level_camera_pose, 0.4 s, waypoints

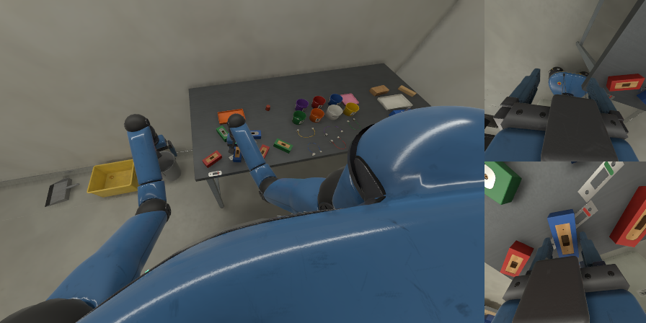R -25 746 484, 0 100 0, 100 0 -7, 55. L -375 664 397, 0 100 0, 92 0 40, 94. Camera 788, 0 87 49, 100 0 0
R494686371500600500600500493055 L406666349500600500592500540094

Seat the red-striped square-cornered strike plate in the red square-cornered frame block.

R494690371500600500600500492055
